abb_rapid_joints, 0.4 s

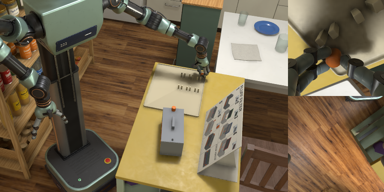R joints -31 139 131 -75 36 138, 371 -324 1142, 0 0 -100, 0 100 0, 126, tips 0 -75 146, 12 74 147, -12 74 147. L joints 8 51 49 46 -64 -32, 379 705 893, 5 18 -98, -100 5 -4, 11, tips 0 13 145, 12 -15 146, -12 -16 146. Torso joints 886. Base. Camera 1339 -702 2288, -52 50 -70, 67 75 4
T_ROB_R: MoveAbsJ [-30.6,139.2,131.4,-74.8,35.5,137.8], vmax, fine, tool0;
T_ROB_R: g_MoveTo 126.1;
T_ROB_R: Set_thumb [0.0,-74.9,145.6];
T_ROB_R: Set_index [11.5,73.6,146.7];
T_ROB_R: Set_middle [-11.5,73.6,146.7];
T_ROB_L: MoveAbsJ [8.0,50.6,49.0,45.6,-64.3,-31.6], vmax, fine, tool0;
T_ROB_L: g_MoveTo 11.0;
T_ROB_L: Set_thumb [0.0,13.0,145.0];
T_ROB_L: Set_index [11.5,-14.5,146.1];
T_ROB_L: Set_middle [-11.5,-15.6,146.3];
Set_torso [885.8];
Set_base [0.0,0.0,0.0];

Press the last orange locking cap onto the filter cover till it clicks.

T_ROB_R: MoveAbsJ [-30.7,139.3,131.3,-74.6,35.5,137.7], vmax, fine, tool0;
T_ROB_L: MoveAbsJ [-1.0,57.7,70.7,50.7,-72.2,-23.8], vmax, fine, tool0;
T_ROB_L: g_MoveTo 0.0;
T_ROB_L: Set_thumb [0.0,-8.0,134.2];
T_ROB_L: Set_index [11.5,2.4,138.9];
T_ROB_L: Set_middle [-11.5,1.6,139.0];
Set_base [0.0,0.2,0.0];
